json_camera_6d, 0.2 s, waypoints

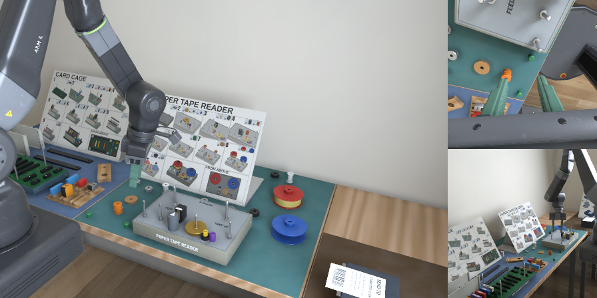R -238 77 972, -23 88 42, 0 43 -90, 41. Base. Camera 1389, 4 -90 -43
{"arm": {"position": [-0.238, 0.077, 0.972], "rotation": [0.974, 0.206, 0.097, 0.000, 0.428, -0.904], "gripper": 0.041}, "base": [0.000, 0.000, 0.000]}

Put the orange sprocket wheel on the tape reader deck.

{"arm": {"position": [-0.259, 0.073, 0.985], "rotation": [0.905, 0.099, 0.415, 0.342, 0.412, -0.844], "gripper": 0.041}, "base": [0.000, 0.000, 0.000]}
